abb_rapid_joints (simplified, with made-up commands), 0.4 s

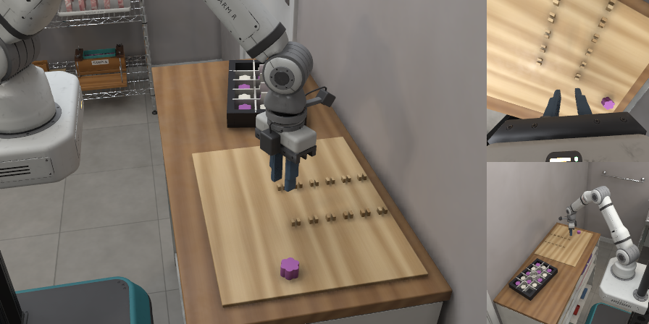R joints 30 41 97 0 43 -56, 552 -282 103, 0 0 -100, 45 -89 0, 27. Torso joints 544. Base. Camera 325 -1080 723, 15 80 -57, 98 -19 -1
MoveAbsJ [29.8,40.5,96.9,-0.1,42.7,-56.2], v10, fine, tool0;
g_MoveTo 27.3;
Set_torso [543.9];
Set_base [0.0,0.0,0.0];

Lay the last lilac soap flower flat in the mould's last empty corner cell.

MoveAbsJ [38.7,45.6,87.2,0.1,47.3,-64.0], v300, fine, tool0;
Set_base [0.2,0.0,0.0];
